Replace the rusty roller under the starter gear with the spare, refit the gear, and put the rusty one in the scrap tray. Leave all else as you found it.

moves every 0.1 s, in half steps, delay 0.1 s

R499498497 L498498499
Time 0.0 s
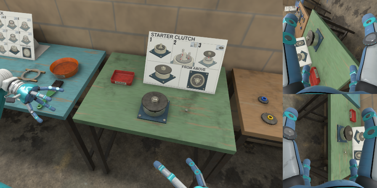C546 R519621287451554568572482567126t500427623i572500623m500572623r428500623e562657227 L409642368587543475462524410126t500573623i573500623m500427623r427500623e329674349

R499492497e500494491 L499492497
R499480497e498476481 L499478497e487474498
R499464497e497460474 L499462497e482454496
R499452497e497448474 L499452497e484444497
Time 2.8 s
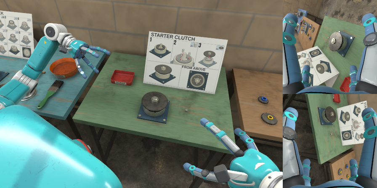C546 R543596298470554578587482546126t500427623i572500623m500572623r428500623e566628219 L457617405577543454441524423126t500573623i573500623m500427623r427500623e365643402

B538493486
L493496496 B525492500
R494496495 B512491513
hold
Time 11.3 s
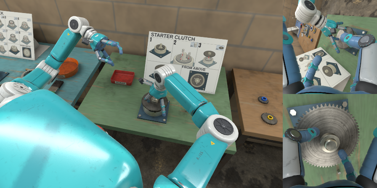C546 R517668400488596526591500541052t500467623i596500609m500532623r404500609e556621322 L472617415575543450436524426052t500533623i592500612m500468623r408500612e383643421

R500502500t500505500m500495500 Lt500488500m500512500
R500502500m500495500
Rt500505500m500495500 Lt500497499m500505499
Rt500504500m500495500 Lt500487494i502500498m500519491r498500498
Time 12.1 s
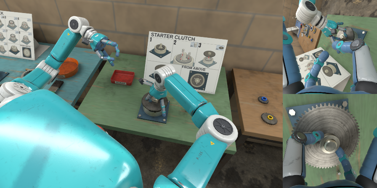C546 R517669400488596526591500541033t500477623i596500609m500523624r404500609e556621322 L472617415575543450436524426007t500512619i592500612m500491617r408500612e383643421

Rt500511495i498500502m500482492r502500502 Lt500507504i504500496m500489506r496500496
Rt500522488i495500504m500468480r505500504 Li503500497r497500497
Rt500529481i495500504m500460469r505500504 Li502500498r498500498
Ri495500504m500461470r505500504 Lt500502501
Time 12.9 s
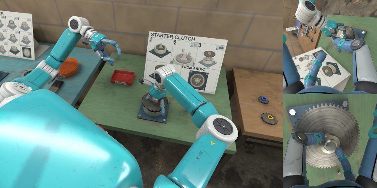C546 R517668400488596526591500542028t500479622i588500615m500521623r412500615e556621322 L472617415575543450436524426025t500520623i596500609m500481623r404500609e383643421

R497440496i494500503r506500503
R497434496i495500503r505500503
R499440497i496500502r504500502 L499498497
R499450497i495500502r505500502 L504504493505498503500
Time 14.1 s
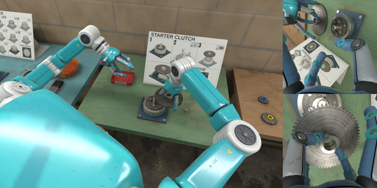C546 R535654393491596528596500529028t500479622i575500622m500521622r425500622e565615313 L485632406568569477439537430025t500520623i596500609m500481623r404500609e389639424

R593508456500520500500 L541542467531490518500
R594508455500520500500 L541542467530488517500
R591510455498520499500 L543542467531488515500
R591508455498520499500 L540542468531490515500e578496487
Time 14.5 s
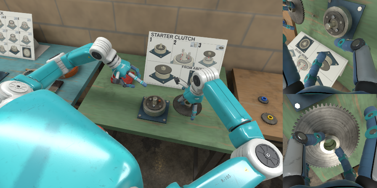C546 R556658383495596529599501514028t500479622i575500622m500521622r425500622e574616299 L495642400560580500439545435025t500520623i596500609m500481623r404500609e402635425

R590508457501520498500 L536538471528492516500
R590508457501520498500 L527528477522494511500
R590512457500520500500 L516518486514496507500
R576520464500516500500 L504506491
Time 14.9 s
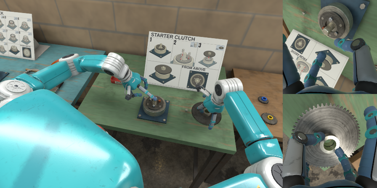C546 R579662373501596529600500497028t500479622i575500622m500521622r425500622e579618285 L502651395551584520438552441025t500520623i596500609m500481623r404500609e419633421

R559534471501512498500 L500498496502498501500
R533546483501508498500
R511552492500504500500
R499550497e496524498
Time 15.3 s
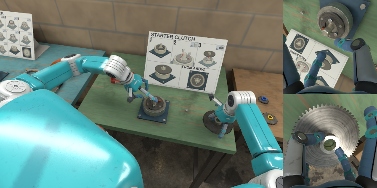C546 R588673369503596529600500490028t500479622i575500622m500521622r425500622e579623281 L502651395550584521438552441025t500520623i596500609m500481623r404500609e420633421

R498544499e496520503
R499530497e497512501
R499514497e499504497
R496500498
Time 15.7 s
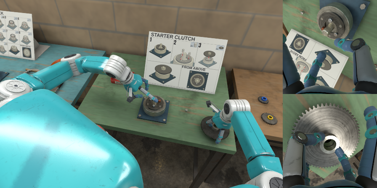C546 R588682369503596529600500490028t500479622i575500622m500521622r425500622e579626281 L502651395550584521438552441025t500520623i596500609m500481623r404500609e420633421

hold
hold
hold
R499498497t500515492m500477488
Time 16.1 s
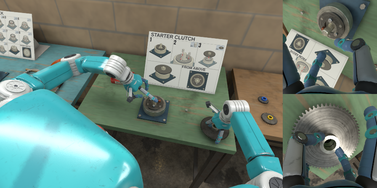C546 R588682369503596529600500490028t500479622i575500622m500521622r425500622e579626281 L502651395550584521438552441025t500520623i596500609m500481623r404500609e420633421

R499500497t500499500m500499500
Rt500499500m500501500
R498500499t500498500m500502500
Rt500497500m500503500
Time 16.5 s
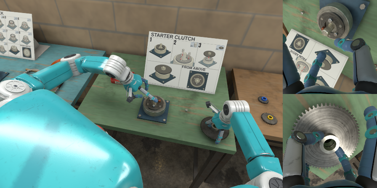C546 R588682369503596529600500490033t500477622i575500622m500523623r425500622e579626281 L502651395550584521438552441025t500520623i596500609m500481623r404500609e420633421

R499496497t500492500i506500497m500509500r494500497
R499486497t500491500i512500494m500511500r488500494
R498472499t500494500i512500493r488500493
R497450501i511500493m500504500r489500493
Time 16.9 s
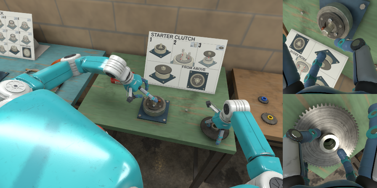C546 R588681369503596529600500490049t500469623i583500618m500531623r417500618e579626281 L502651395550584521438552441025t500520623i596500609m500481623r404500609e420633421

R493434505499504502500i510500493m500501500r490500493
R472448526492514503500i508500494m500499500r492500494
R448474548485522504500i505500495r495500496
R437494560482526505500r497500497
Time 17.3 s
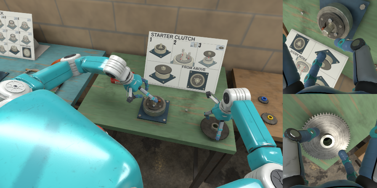C546 R583670373503597525599501484052t500468623i594500611m500533623r406500611e579621285 L502651395550584521438552441025t500520623i596500609m500481623r404500609e420633421

R436502562484528505500i502500498
R437504560484530505500
R437504560482530505500i501500500
R441504558484526505500r498500498
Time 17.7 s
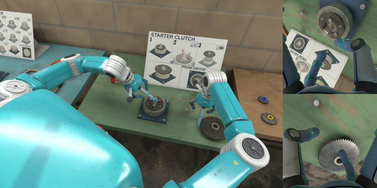C546 R570671387502599511592502462052t500468623i596500608m500533623r407500611e570621306 L502651395550584521438552441025t500520623i596500609m500481623r404500609e420633421

R445504553487524505500r498500498
R459502538489518504500
R473500523493512501500r498500498
R488498510r498500498
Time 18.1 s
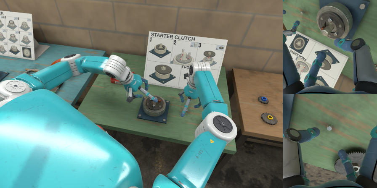C546 R559673397500600500585500447052t500468623i596500609m500533623r408500612e553619324 L502651395550584521438552441025t500520623i596500609m500481623r404500609e420633421

Rr498500498
Rr496500496
hold
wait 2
R501508498t500507500m500492500
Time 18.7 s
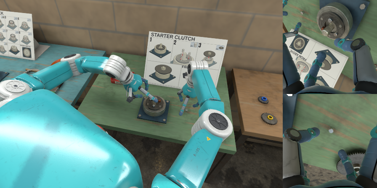C546 R558673397500600500584500446052t500468623i596500609m500533623r408500612e552619325 L502651395550584521438552441025t500520623i596500609m500481623r404500609e420633421

R501518498t500502500m500495499
R501530498t500512496i498500502m500481493r498500498
R501538498t500504500i500500499m500496500r496500496e496514500
R501540498t500502501m500499502
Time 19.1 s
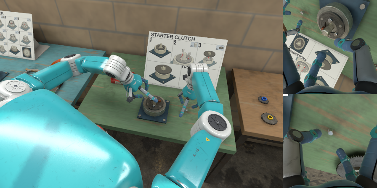C546 R559677397500600500584500446038t500473622i596500609m500525621r408500612e552621325 L502651395550584521438552441025t500520623i596500609m500481623r404500609e420633421

R501534498t500500502m500503503
R498526499t500505499i502500498m500493498r496500496
R500516500t500517492i500500499m500476487r498500499
R499506497t500502500i503500497m500496499r496500496
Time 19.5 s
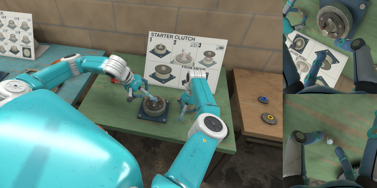C546 R559685397500600500584500446031t500477622i593500611m500522622r408500612e550625326 L502651395550584521438552441025t500520623i596500609m500481623r404500609e419633421

Rt500495503i502500498m500508504r497500497
Ri505500496r497500497
hold
Rt500503500m500498501
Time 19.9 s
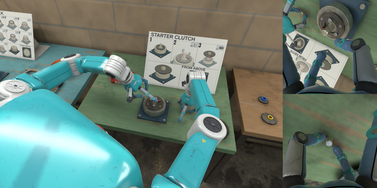C546 R559687397500600500584500446027t500479623i592500612m500519622r405500610e550625325 L502651395550584521438552441025t500520623i596500609m500481623r404500609e419633421

R497498501t500506500
R495498502m500495500
R495496502t500505500m500495500
Rt500505500m500495500
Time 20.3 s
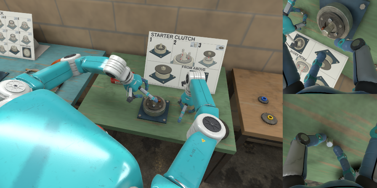C546 R559687397500600500584500446022t500483623i596500609m500518623r404500609e550625326 L502651395550584521438552441025t500520623i596500609m500481623r404500609e419633421

Rt500505500m500495500
Rt500505500m500494500
Rt500505500m500494500
Rm500496500
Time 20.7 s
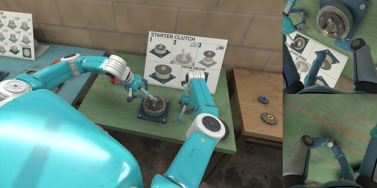C546 R559687398500600500584500446011t500489623i596500609m500513624r404500609e550625326 L502651395550584521438552441025t500520623i596500609m500481623r404500609e419633421

Rt500503498m500494497r500500501
Rt500506496i498500502m500489493r503500503
Rt500508495i494500505m500487492r505500504
Rt500510495i493500506m500487493r507500506
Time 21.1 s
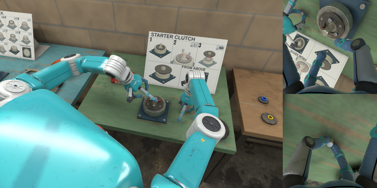C546 R559687398500600500584500446008t500489623i596500609m500511624r404500609e550625326 L502651395550584521438552441025t500520623i596500609m500481623r404500609e419633421

Ri494500505m500488494r506500505
Ri495500504r504500503
R498496499t500508495i495500503r504500502
R498486499 L503500499497496501500
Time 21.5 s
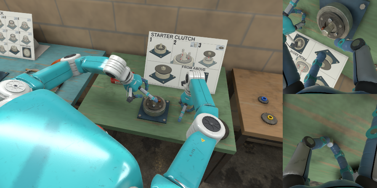C546 R559687398500600500584500446007t500490623i589500615m500511624r412500616e550625326 L502651395550584521438552441025t500520623i596500609m500481623r404500609e419633421

R501470498i498500501m500487493r502500501 L506502501496492505500
R505448494505500498500t500508496i495500503r505500503 L512502503492484507500
R510434489512500495500 L518504504488478510500
R521434484521500488500 L522506504488474512500
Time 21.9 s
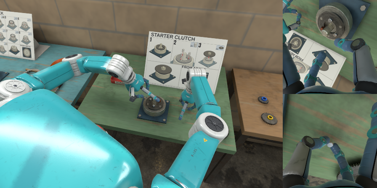C546 R559681397501600501584500446007t500490623i584500618m500511624r416500618e552623324 L504652396546586521441548435025t500520623i596500609m500481623r404500609e422632420

R526440479528500485500e568478433 L523508507488472512500e535486488
R528446476529500485500 L523508507485472513500e530476493
R528446476531500486500i499500501r502500501 L523506507485472513500e532478489
R528448478529500485500 L522506506486474511500e529476490
